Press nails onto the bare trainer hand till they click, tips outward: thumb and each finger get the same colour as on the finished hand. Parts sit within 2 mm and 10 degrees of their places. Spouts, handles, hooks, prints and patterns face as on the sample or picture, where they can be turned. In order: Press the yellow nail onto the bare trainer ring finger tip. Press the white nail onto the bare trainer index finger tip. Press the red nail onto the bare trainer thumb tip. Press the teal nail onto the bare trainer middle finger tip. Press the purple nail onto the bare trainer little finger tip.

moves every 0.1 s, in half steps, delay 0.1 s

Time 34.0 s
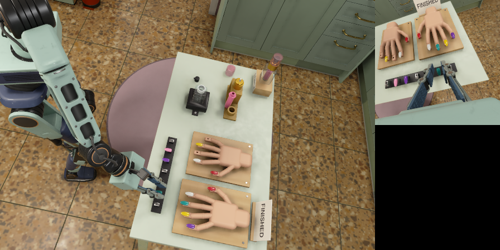C561 R505743315562577488481500402024e431620370

R503524503
R503516501
R500510500
R500506500
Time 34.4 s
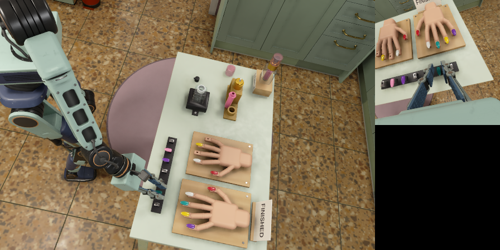C561 R506747315562577488481500402024e431623368

hold
hold
R500500500500500500476
hold
hold
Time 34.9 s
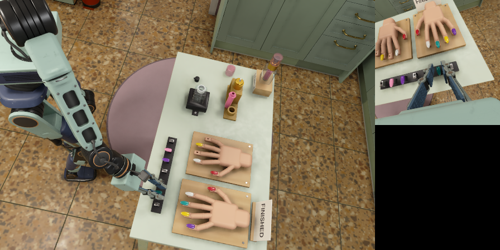C561 R506748315563577488481500402023e432623367

hold
hold
hold
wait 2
R500490500
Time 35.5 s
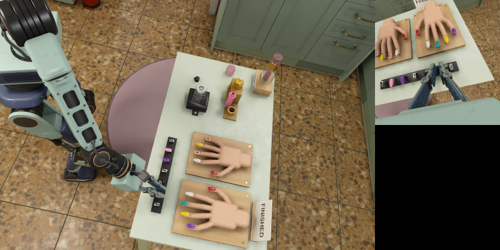C561 R506748315563577488481500402012e432623367

R501480502
R505474509
R513472521
R524482536
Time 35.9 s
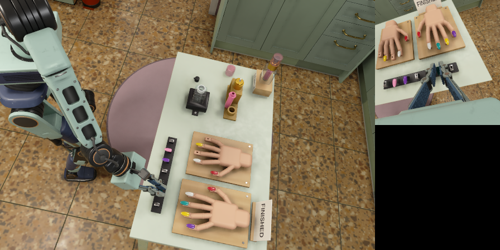C561 R506744316563577488481500402012e431621369

R535492548
R542498558
R547500567
R548500570
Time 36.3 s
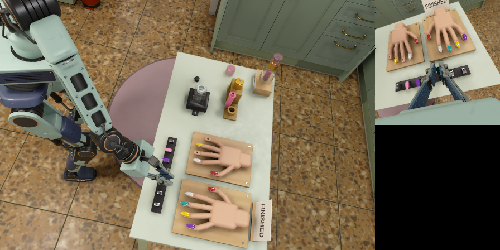C561 R513741326563577488481500402012e433617374

R551500574
R548500570
R548500570
R544506563
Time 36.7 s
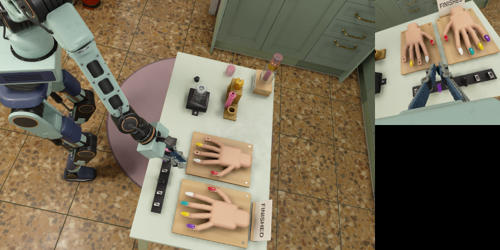C561 R524741341563577488481500402012e439616380

R536510551
R523512532
R515512520
R508510510
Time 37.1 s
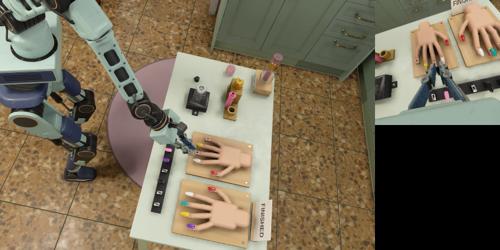C561 R532743352562577487481500402012e446616388

R503504503
hold
R500500500
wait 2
R515500499
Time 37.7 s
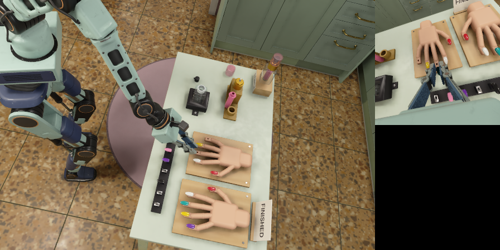C561 R533744354563577488481500402012e448617389

R527500498
R527504498
R519506500
R511510501
